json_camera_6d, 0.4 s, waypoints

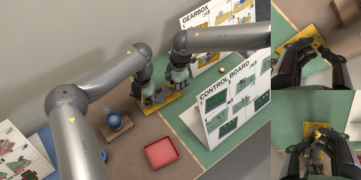R 169 -26 1010, 4 46 89, 62 69 -38, 9, tips 0 -12 143, 23 15 146, 0 14 146, -23 4 143. L 35 36 985, 5 45 89, -99 -9 10, 10, tips 0 13 144, 23 -15 147, 0 -15 146, -23 -2 142. Base. Camera 961, -5 -46 -89
{"right": {"position": [0.169, -0.026, 1.010], "rotation": [0.787, -0.563, 0.252, 0.616, 0.689, -0.382], "gripper": 0.009, "thumb": [0.000, -0.012, 0.143], "index": [0.023, 0.015, 0.146], "middle": [0.000, 0.014, 0.146], "ring": [-0.023, 0.004, 0.143]}, "left": {"position": [0.035, 0.036, 0.985], "rotation": [-0.126, 0.886, -0.445, -0.991, -0.088, 0.104], "gripper": 0.010, "thumb": [0.000, 0.013, 0.144], "index": [0.023, -0.015, 0.147], "middle": [0.000, -0.015, 0.146], "ring": [-0.023, -0.002, 0.142]}, "base": [0.000, 0.000, 0.000]}

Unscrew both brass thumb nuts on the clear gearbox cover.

{"right": {"position": [0.179, -0.020, 1.009], "rotation": [0.082, -0.890, 0.449, 0.996, 0.054, -0.075], "gripper": 0.000, "thumb": [0.000, 0.001, 0.137], "index": [0.023, 0.001, 0.140], "middle": [0.000, 0.005, 0.143], "ring": [-0.023, 0.005, 0.143]}, "left": {"position": [0.025, 0.039, 0.984], "rotation": [0.643, 0.667, -0.377, -0.764, 0.591, -0.257], "gripper": 0.000, "thumb": [0.000, -0.003, 0.136], "index": [0.023, 0.001, 0.141], "middle": [0.000, -0.002, 0.141], "ring": [-0.023, -0.002, 0.142]}, "base": [0.000, 0.000, 0.000]}
